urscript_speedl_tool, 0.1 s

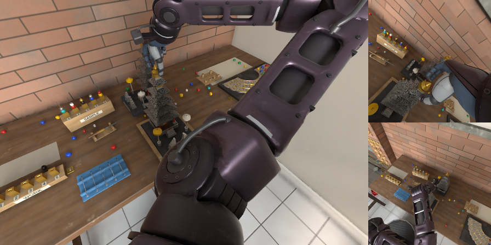R -83 256 431, 0 100 0, -56 0 83, 44, tips 12 11 104, 20 67 105, 5 68 105, -8 34 55, -18 33 49. Base. Head -75 49. Camera 1327, 0 75 66, 100 0 0

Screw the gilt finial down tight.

speedl(in_tool([0.000, -0.001, -0.074, -0.01, 0.00, -0.59]), a=5)
rq_move(116)
set_thumb([0.000, 0.000, 0.000])
set_index([0.000, 0.000, 0.000])
set_middle([0.000, 0.000, 0.000])
set_ring([0.000, 0.000, 0.000])
set_little([0.000, 0.000, 0.000])
set_base([0.000, 0.000, 0.00])
set_head([0.00, 0.00])
